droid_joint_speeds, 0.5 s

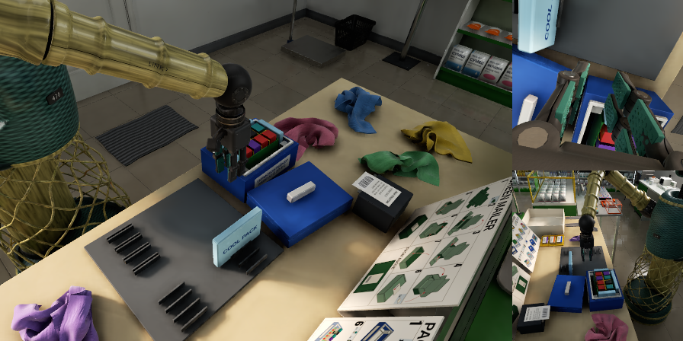R joints 131 22 41 97 -50 -61 -15, 769 -93 169, 0 2 -100, -88 47 1, 32. Torso joints 597. Base. Camera 968 -676 756, -16 70 -69, 96 28 6

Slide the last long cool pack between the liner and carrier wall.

[-0.02, 0.22, -0.10, -0.13, -0.08, -0.09, -0.27, 0.71, 0.001, 0.000, 0.000, 0.000]
